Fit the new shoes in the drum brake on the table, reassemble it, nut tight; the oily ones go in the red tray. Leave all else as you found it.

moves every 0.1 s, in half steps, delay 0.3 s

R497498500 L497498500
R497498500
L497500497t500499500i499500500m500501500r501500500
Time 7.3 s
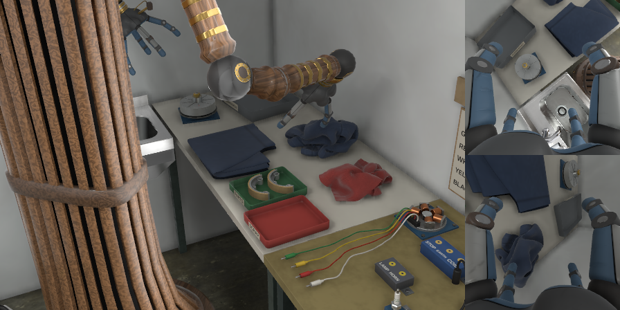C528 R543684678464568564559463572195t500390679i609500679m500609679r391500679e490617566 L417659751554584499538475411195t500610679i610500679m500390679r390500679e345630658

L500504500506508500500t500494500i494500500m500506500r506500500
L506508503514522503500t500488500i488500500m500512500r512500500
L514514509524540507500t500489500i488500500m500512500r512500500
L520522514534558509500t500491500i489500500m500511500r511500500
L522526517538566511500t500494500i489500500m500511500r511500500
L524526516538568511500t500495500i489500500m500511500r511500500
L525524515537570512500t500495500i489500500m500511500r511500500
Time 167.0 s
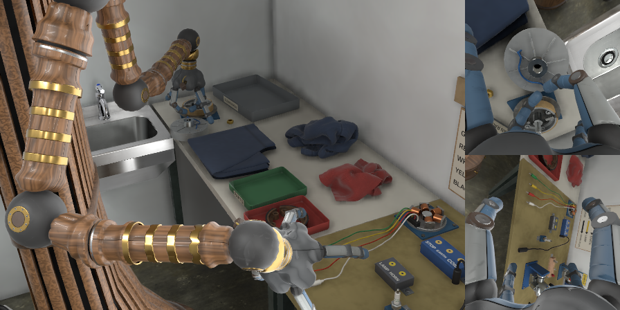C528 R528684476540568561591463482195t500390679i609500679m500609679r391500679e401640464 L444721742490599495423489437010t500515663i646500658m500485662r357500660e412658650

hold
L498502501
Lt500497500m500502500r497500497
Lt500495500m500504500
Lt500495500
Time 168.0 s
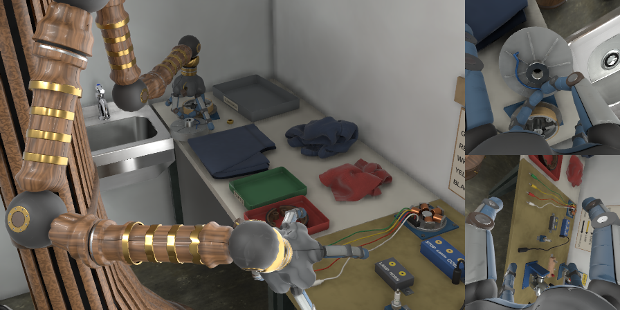C528 R528684476540568561591463482195t500390679i609500679m500609679r391500679e401640464 L443724742490599495423489437000t500509663i646500658m500489663r358500661e412658649

Lt500496497i496500503m500507495r500500499
Li496500504m500506497r501500501
Li497500503r504500503
Li495500504m500506496r505500504
L498500501i497500502r503500502
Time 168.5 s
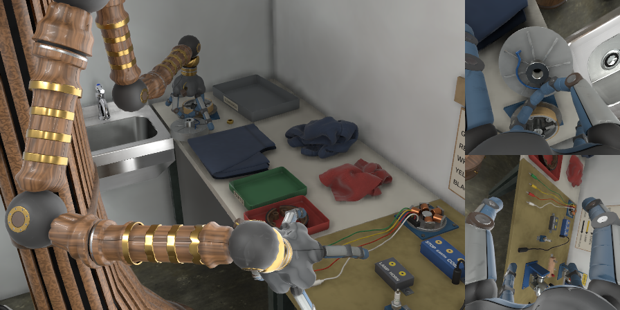C528 R528684476540568561591463482195t500390679i609500679m500609679r391500679e401640464 L443724742490599495423489437000t500508663i642500661m500491663r358500661e412658649

L498494501i499500500r503500502
L498488501
L498480501
L498476501t500496497i505500496m500507494r502500501
L498478501i504500497m500508494r503500502
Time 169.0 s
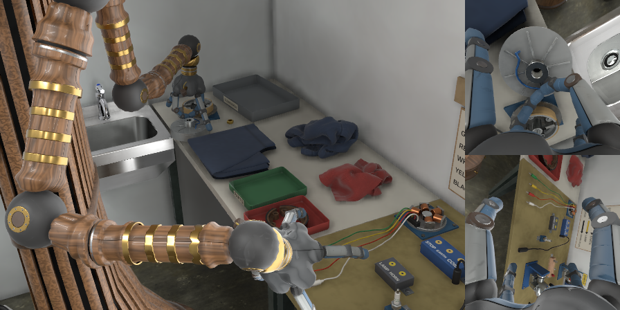C528 R528684476540568561591463482195t500390679i609500679m500609679r391500679e401640464 L443723742490599496423489437000t500507663i635500667m500491663r363500665e412658649

L499484502t500495496m500509493r503500503
L498492501i502500498m500510493r504500503
Lt500494496i501500499m500511492r504500503
Lt500494495m500511491r501500501
Lt500493494i501500499m500512490r503500502
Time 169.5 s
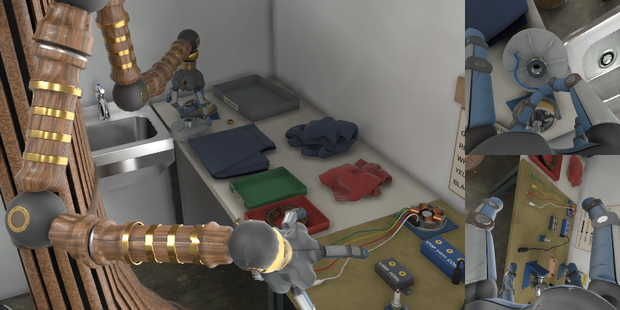C528 R528684475540568561591463482195t500390679i609500679m500609679r391500679e401640464 L443718742490599496423489437000t500507663i636500666m500491663r365500667e412658649

Lt500495496i499500501m500509493r504500503
Li498500501r503500502
Li498500501r504500502
Lr502500501
Li495500503r503500501
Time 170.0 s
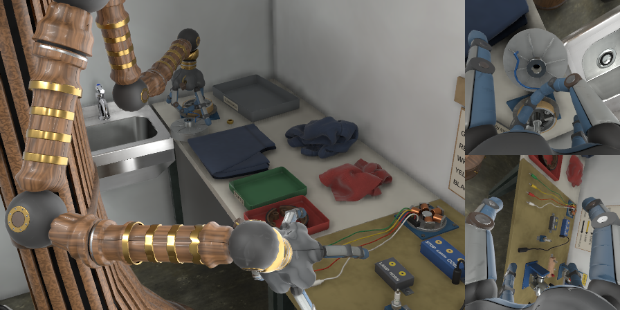C528 R528684476540568561591463482195t500390679i609500679m500609679r391500679e401640464 L443718742490599495423489437000t500507663i631500670m500491663r371500671e412658649

Li494500503r504500502
L499498502
L500492506i495500503r506500503
L499482513502502499500i494500503m501509492
L501468525501504498500
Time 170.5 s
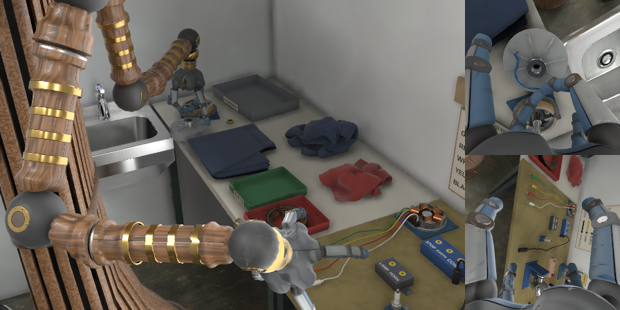C528 R528684476540568561591463482195t500390679i609500679m500609679r391500679e401640464 L443718742490599495423489437000t500507663i624500673m500491663r377500674e412658649

L503456539501506496500i497500501r504500501
L506450557502510493500i497500501r503500501
L506450571504512493500e521490557
L505460582504512491500i497500501m500510492r501500501
L505472590505514490500t500493495m500512490
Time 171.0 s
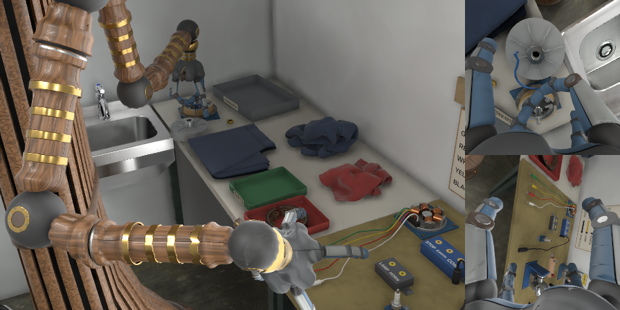C528 R528684475540568561591463482195t500390679i609500679m500609679r391500679e401640464 L445709751493600498419493441000t500507663i618500676m500491663r383500676e416657656

L510490591507516490500t500494496m500511492r502500501
L507508590507514490500t500494495m501512490r501500500
L507536575506512492500t500493494m501514488
L506560557507510494500t500491493m501516487
L503568532t500490492m500517485
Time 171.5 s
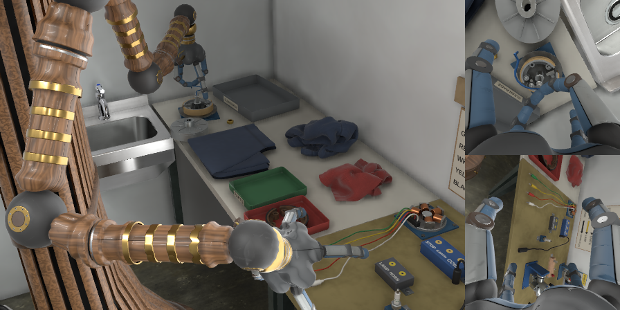C528 R528684476540568561591463482195t500390679i609500679m500609679r391500679e401640464 L448705777503600503412504453000t500507663i615500677m500491663r385500677e422652674

L499562513503502497500t500489491m500519483
L499544502
L499526498
L499512496t500491492m500517485
Lt500494495i499500501m500512490r501500500
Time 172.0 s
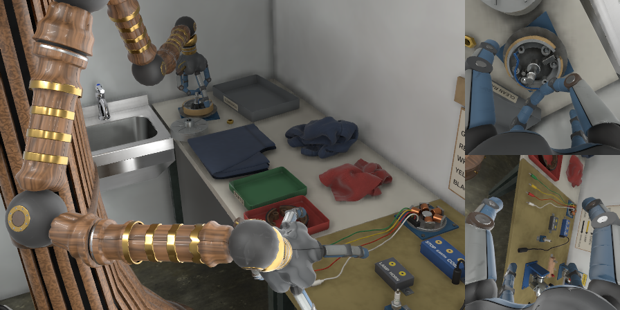C528 R528684476540568561591463482195t500390679i609500679m500609679r391500679e401640464 L449720784505600504410507457000t500507663i615500677m500491663r385500677e423650680

L498500499t500496497m500510492
hold
Lr499500500
Li501500499
hold
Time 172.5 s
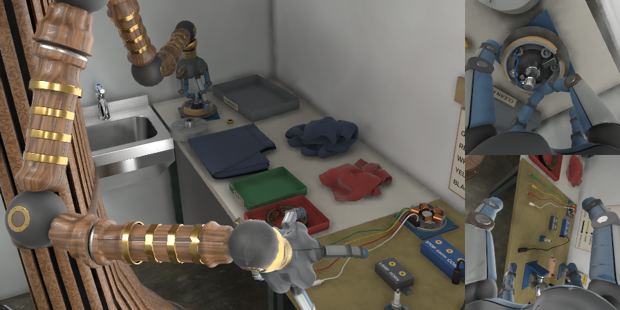C528 R528684476540568561591463482195t500390679i609500679m500609679r391500679e401640464 L449721784505600505410507457000t500507663i615500678m500491663r385500677e422650679

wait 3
L500502500499500504500
L500506500498500509500
L500508500
L500508500
L499508498
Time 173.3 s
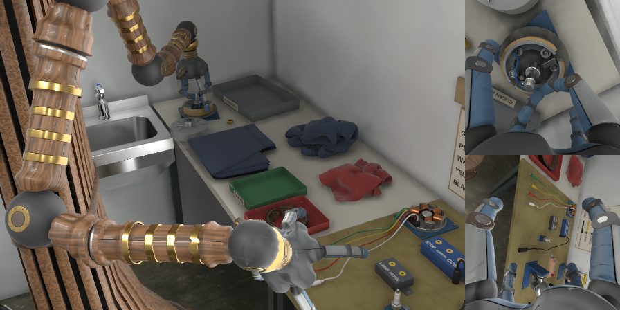C528 R528684476540568561591463482195t500390679i609500679m500609679r391500679e401640464 L449722784502600504410503457000t500507663i616500677m500491663r385500677e423650680

L498508499
L498512499t500498498i503500499m501507494r496500498
L498512499i509500496r491500496
Lt500498499i511500494r488500494
L498506499i511500494r489500494
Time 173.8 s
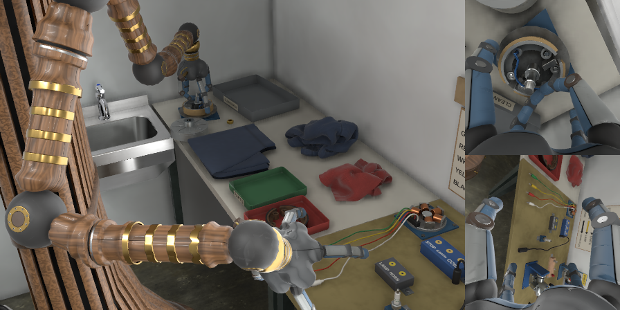C528 R528684476540568561591463482195t500390679i609500679m500609679r391500679e401640464 L449724784501600504410503457000t500507663i617500676m500491663r383500676e423650680

Li509500495r491500495
Li507500496r493500496
L498500501i505500496r495500496
Li504500497r497500497
Lr497500498
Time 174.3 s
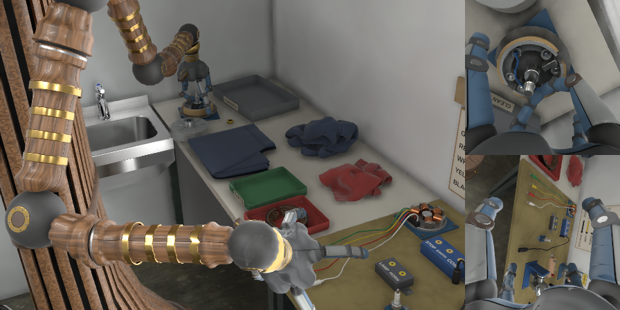C528 R528684475540568561591463482195t500390679i609500679m500609679r391500679e401640464 L449724784501600504410503457000t500507662i631500669m500491663r368500669e423650680

Li503500499
L498498501
hold
Li503500497
hold
